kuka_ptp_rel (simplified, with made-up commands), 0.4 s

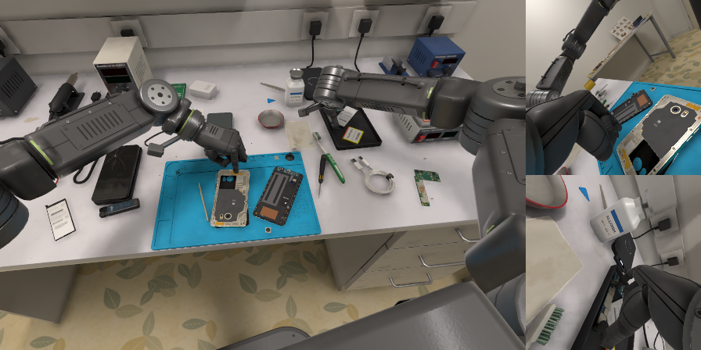R joints 85 50 -103 81 44 -67 55, 623 -385 15, -10 -38 -92, 97 -25 0, 38, tips 11 6 98, 12 74 98, 5 38 52, -9 36 47, -18 35 43. L joints 79 18 -88 73 132 -66 -77, 479 -66 64, -13 -24 -96, 46 84 -28, 0, tips 17 -37 67, 15 -40 105, 5 -36 62, -8 -34 55, -18 -32 50. Torso joints 594. Base. Head -17 52. Camera 126 -23 497, 58 -18 -79, -29 -96 0

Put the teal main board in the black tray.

R: PTP_REL {A1 0.54, A2 0.32, A3 0.24, A4 0.70, A5 0.27, A6 -0.69, A7 -0.29}
R: GRIP(40.0)
R: SET_thumb({thumb_x 0.0, thumb_y -1.1, thumb_z 1.2})
L: PTP_REL {A1 0.01, A2 0.05, A3 0.00, A4 0.09, A5 -0.01, A6 0.03, A7 0.03}
